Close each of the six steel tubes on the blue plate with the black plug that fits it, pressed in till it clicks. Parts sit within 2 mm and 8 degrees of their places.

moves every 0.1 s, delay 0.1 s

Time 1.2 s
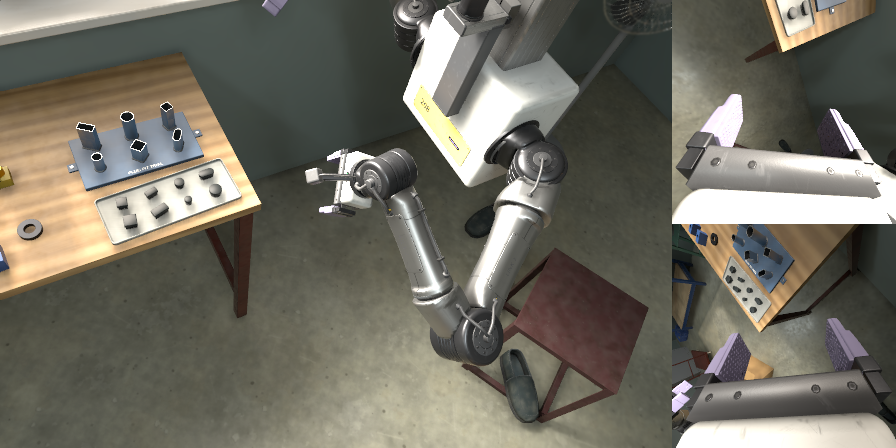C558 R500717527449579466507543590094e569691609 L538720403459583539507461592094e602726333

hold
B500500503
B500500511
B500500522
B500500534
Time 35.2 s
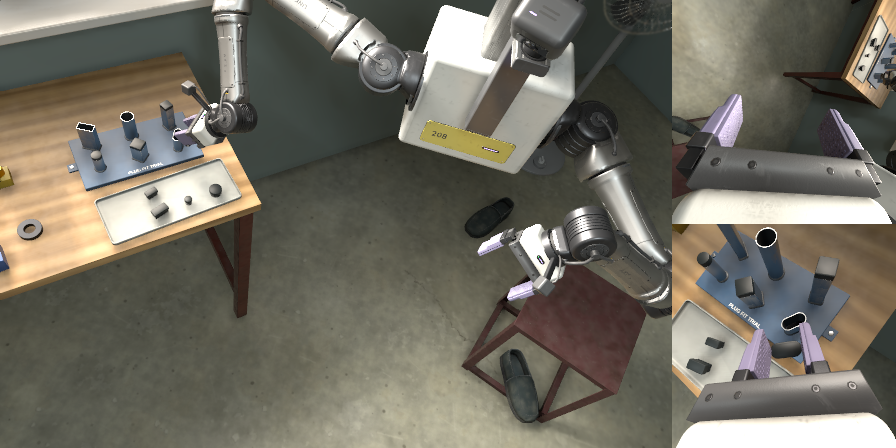C558 R452773471428567518524500597037e485683520 L618720363444583495436461566094e713726364

R491498510500485500500
R493498508499489500500
R496499505499492500500
R498500502500496500500
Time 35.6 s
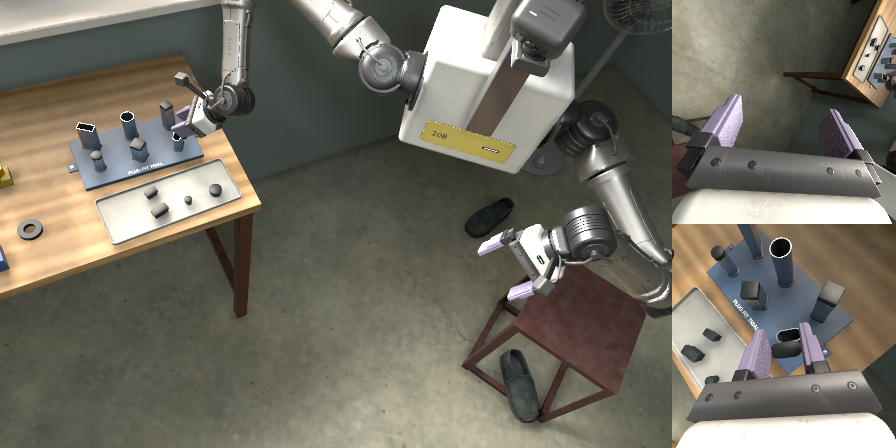C558 R449772475426567503504500600037e490678525 L618720363444583495436461566094e713726364

hold
hold
hold
R494500500
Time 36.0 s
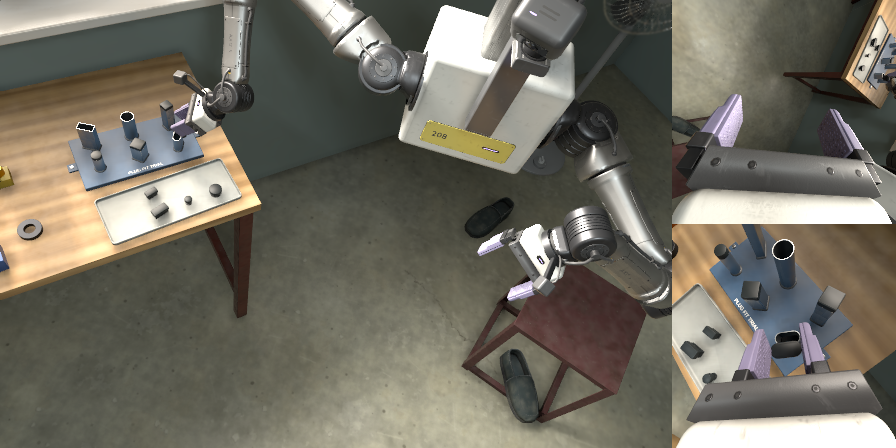C558 R449772475426567502502500600037e490678525 L618720363444583495436461566094e713726364

R489501500
R488503500500501500500
R491504500
R495506500
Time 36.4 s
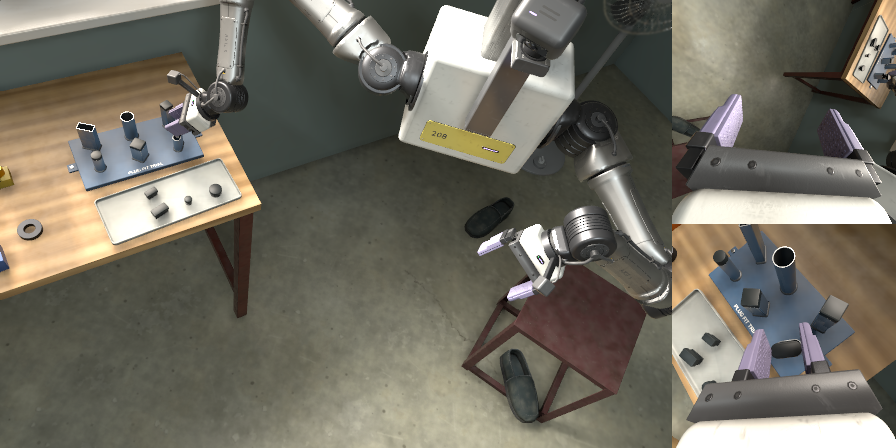C558 R445773475426567502503500600037e489678525 L618720363444583495436461566094e713726364

R499507501
R500508500
R500508500
R500509500
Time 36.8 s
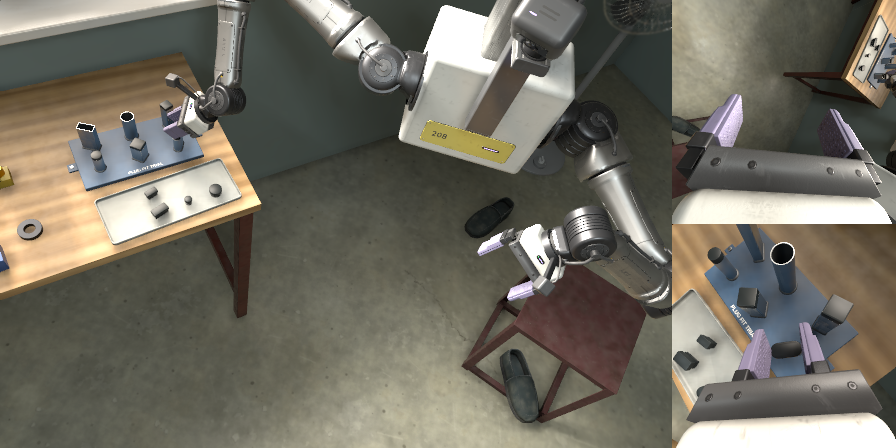C558 R444776475426567503503500600037e488680523 L618720363444583495436461566094e713726364

R500509499
hold
R500502499
hold
hold
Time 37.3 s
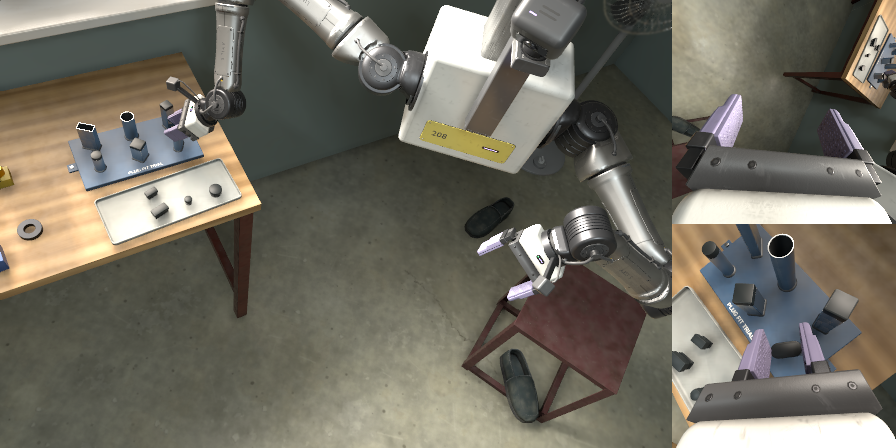C558 R444778475425567503503500600037e486682522 L618720363444583495436461566094e713726364

R501505498499499498500
R501508497
R502511496499499497500
R502513495499499497500
R503514495
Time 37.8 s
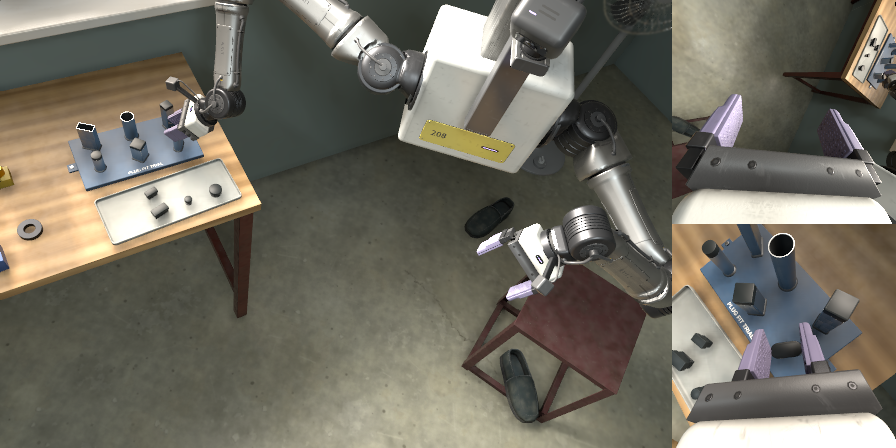C558 R444779475426568502502500600037e486682522 L618720363444583495436461566094e713726364

R502513495
R502509497499500499500e499507502
R501504498499500500500e500505501
R501501499500501501500e500502501
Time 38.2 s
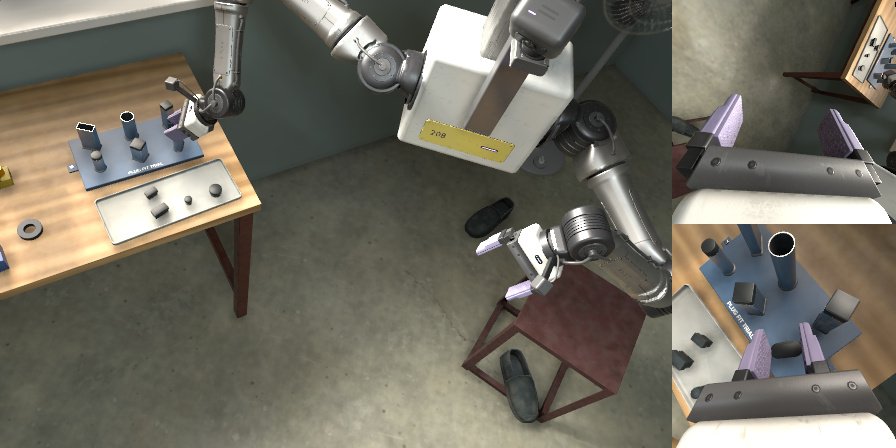C558 R444778475426567502502500600037e487682523 L618720363444583495436461566094e713726364

R500499500
hold
hold
hold
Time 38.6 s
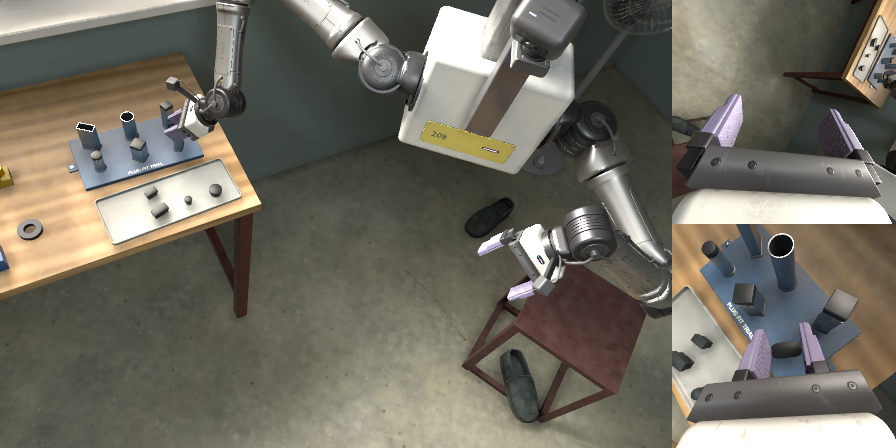C558 R444778475426567502503500600037e487682523 L619720363444583495436461566094e713726364

R500496499
R500493499
R500492500
R500493500
R500495500
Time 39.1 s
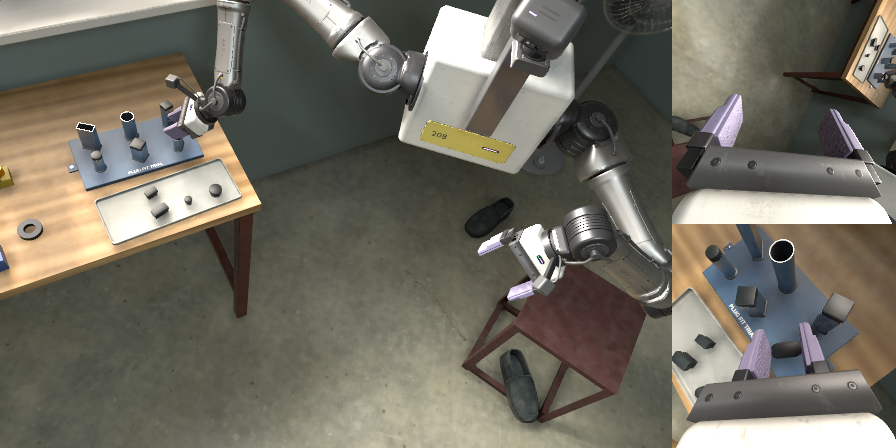C558 R444776475426567503503500600037e488681523 L618720363444583495436461566094e713726364

R500499500
R500504500
R500507500
R500509500
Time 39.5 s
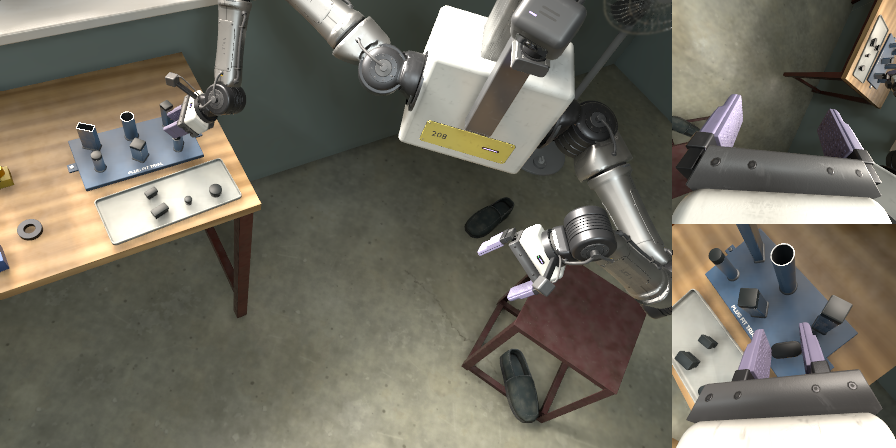C558 R444776475426567502503500600037e488681523 L618720363444583495436461566094e713726364

R500509499
R500506499
hold
hold
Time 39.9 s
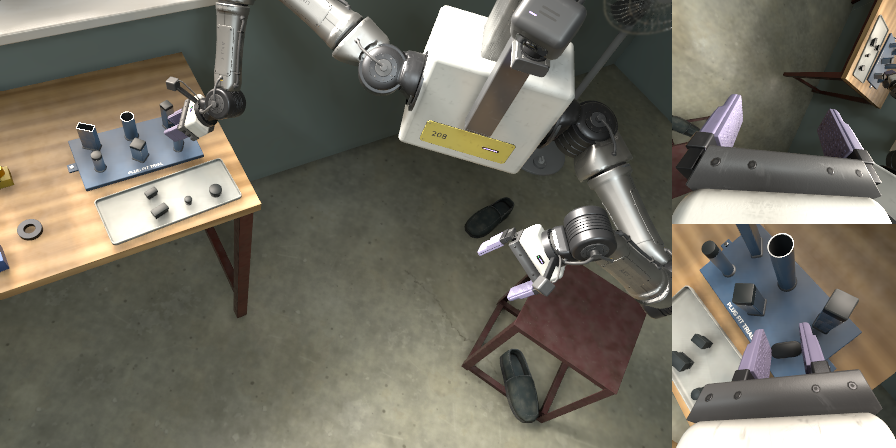C558 R444778475426567502503500600037e487682522 L618720363444583495436461566094e713726364

R501505498499499499500
R501509496499498498500
R502512495499498497500
R503515494
